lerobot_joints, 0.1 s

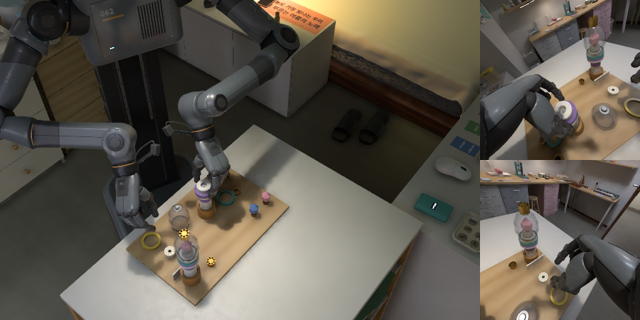R joints 26 53 -52 119 13 -78 116, 567 -154 141, 23 35 -91, 75 -66 -6, 13, tips 17 26 123, 25 67 125, 6 44 75, -13 40 67. L joints 43 42 -51 110 -153 81 -94, 523 18 132, 4 -24 -97, -96 -29 3, 32, tips 18 -11 124, 26 -76 125, 6 -44 70, -13 -41 62. Torso joints 699. Camera 1372 -289 1279, -59 28 -76, 45 89 -1
{"right_j1.pos": 26.4, "right_j2.pos": 52.7, "right_j3.pos": -51.8, "right_j4.pos": 119.4, "right_j5.pos": 13.4, "right_j6.pos": -77.5, "right_j7.pos": 116.4, "right_grip.pos": 14, "right_thumb_x.pos": 16.9, "right_thumb_y.pos": 26.0, "right_thumb_z.pos": 123.2, "right_index_x.pos": 25.4, "right_index_y.pos": 67.4, "right_index_z.pos": 125.3, "right_middle_x.pos": 5.6, "right_middle_y.pos": 43.8, "right_middle_z.pos": 75.1, "right_ring_x.pos": -13.1, "right_ring_y.pos": 40.3, "right_ring_z.pos": 66.5, "left_j1.pos": 42.7, "left_j2.pos": 41.6, "left_j3.pos": -51.0, "left_j4.pos": 109.5, "left_j5.pos": -153.1, "left_j6.pos": 80.6, "left_j7.pos": -94.3, "left_grip.pos": 34, "left_thumb_x.pos": 17.5, "left_thumb_y.pos": -10.8, "left_thumb_z.pos": 123.8, "left_index_x.pos": 26.1, "left_index_y.pos": -75.6, "left_index_z.pos": 125.2, "left_middle_x.pos": 5.6, "left_middle_y.pos": -43.9, "left_middle_z.pos": 69.7, "left_ring_x.pos": -13.3, "left_ring_y.pos": -41.3, "left_ring_z.pos": 61.6, "t1.pos": 699.3}

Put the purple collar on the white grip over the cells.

{"right_j1.pos": 26.4, "right_j2.pos": 52.7, "right_j3.pos": -51.8, "right_j4.pos": 119.4, "right_j5.pos": 13.4, "right_j6.pos": -77.5, "right_j7.pos": 116.4, "right_grip.pos": 13, "right_thumb_x.pos": 17.0, "right_thumb_y.pos": 25.8, "right_thumb_z.pos": 123.2, "right_index_x.pos": 25.3, "right_index_y.pos": 67.3, "right_index_z.pos": 125.3, "right_middle_x.pos": 5.6, "right_middle_y.pos": 43.8, "right_middle_z.pos": 74.6, "right_ring_x.pos": -13.3, "right_ring_y.pos": 40.2, "right_ring_z.pos": 66.0, "left_j1.pos": 42.6, "left_j2.pos": 41.5, "left_j3.pos": -51.3, "left_j4.pos": 109.3, "left_j5.pos": -153.4, "left_j6.pos": 80.2, "left_j7.pos": -94.1, "left_grip.pos": 18, "left_thumb_x.pos": 17.6, "left_thumb_y.pos": -14.7, "left_thumb_z.pos": 122.9, "left_index_x.pos": 26.2, "left_index_y.pos": -72.0, "left_index_z.pos": 124.2, "left_middle_x.pos": 5.6, "left_middle_y.pos": -43.9, "left_middle_z.pos": 70.5, "left_ring_x.pos": -13.2, "left_ring_y.pos": -41.3, "left_ring_z.pos": 61.5, "t1.pos": 699.3}
